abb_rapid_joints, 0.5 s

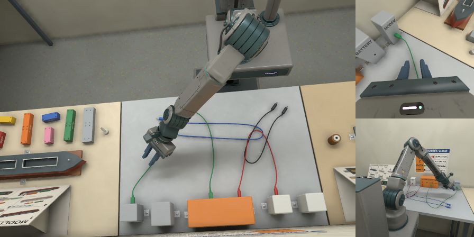R joints 5 38 -38 115 152 13 53, 535 -384 92, 46 -55 -69, -77 -64 1, 28. Torso joints 530. Base. Camera 770 -170 1155, -34 -9 -94, 3 99 -10
MoveAbsJ [4.6,38.2,-38.4,115.4,151.8,13.2,52.8], vmax, fine, tool0;
g_MoveTo 27.7;
Set_torso [529.6];
Set_base [0.0,0.0,0.0];

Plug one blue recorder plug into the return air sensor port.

MoveAbsJ [-14.9,42.8,-54.9,121.3,155.6,1.4,75.1], vmax, fine, tool0;
Set_base [0.2,0.0,0.0];
